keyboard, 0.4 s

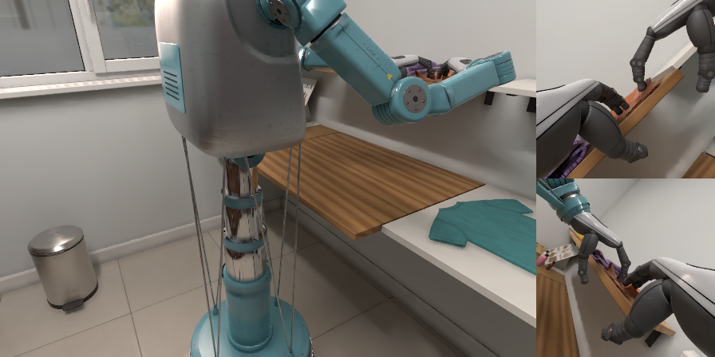R 525 178 1029, 3 74 67, 3 -67 74, 75, tips 15 2 124, 22 92 125, 4 92 125. L 487 180 1115, 64 76 11, -75 65 -13, 66, tips 15 -6 124, 21 -87 125, 4 -87 125. Base. Camera 1328, -1 41 91, 100 2 0

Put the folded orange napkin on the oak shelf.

R> d4 f2 s9 x1 L> x2 index -1 0 0
